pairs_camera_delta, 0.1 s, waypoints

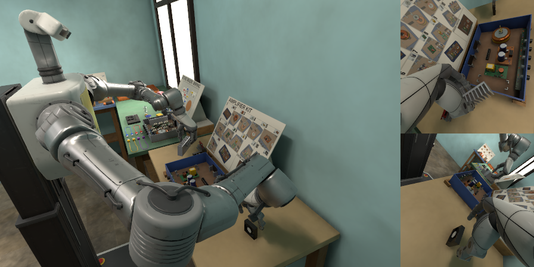R 166 282 767, 20 84 51, -53 -35 77, 49, tips 11 6 134, 16 95 135, 7 47 80, -11 43 71. L -78 41 1163, -21 82 53, -92 -35 17, 20, tips 16 -32 133, 26 -68 135, 7 -69 135, -11 -47 60. Base. Camera 684, -8 -89 -44

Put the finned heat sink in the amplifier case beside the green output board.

R: position x=+0 y=+1 z=+0 rotation rx=-0.4 ry=+0.1 rz=-0.1 grip=-1 thumb thumb_x=+0 thumb_y=+1 thumb_z=+0 index index_x=+0 index_y=-1 index_z=+0 middle middle_x=+0 middle_y=+0 middle_z=-1 ring ring_x=+0 ring_y=+0 ring_z=-1 | L: position x=+3 y=+28 z=-49 rotation rx=+2.4 ry=+31.2 rz=+15.6 grip=-15 thumb thumb_x=+1 thumb_y=-28 thumb_z=-11 index index_x=-3 index_y=+16 index_z=-6 middle middle_x=-1 middle_y=+15 middle_z=-7 ring ring_x=+0 ring_y=+1 ring_z=+1 | base forward=+0 left=+0 turn_left=+0.0
